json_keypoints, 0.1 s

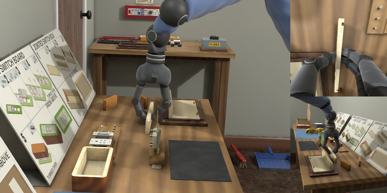R 627 -356 34, 7 0 -100, 99 8 7, 6, tips 0 -15 175, 15 13 177, -15 13 178. Base. Camera 429 1156 503, 14 -96 -26, -99 -15 3
{"arm": {"points": [618.8, -356.6, 153.6, 614.6, -357.1, 33.0, 640.1, -355.1, 34.8], "thumb": [0.0, -15.5, 175.4], "index": [15.2, 12.7, 177.2], "middle": [-15.2, 12.6, 177.7]}, "base": [0.0, 0.0, 0.000]}

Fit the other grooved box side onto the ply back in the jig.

{"arm": {"points": [617.9, -357.0, 168.0, 616.5, -357.3, 47.6, 636.4, -355.7, 49.0], "thumb": [0.0, 8.8, 162.1], "index": [15.2, -7.2, 168.2], "middle": [-15.2, -8.2, 167.8]}}
